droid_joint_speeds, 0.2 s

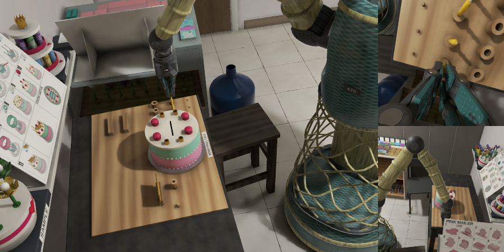R joints 149 10 -46 122 30 -33 60, 469 -606 66, 1 0 -100, 76 -65 0, 6. Torso joints 521. Camera 1337 366 1104, -50 -52 -69, -64 76 -11

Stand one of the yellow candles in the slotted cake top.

[0.05, -0.07, -0.04, -0.01, -0.02, -0.09, 0.02, 1.00, 0.000]
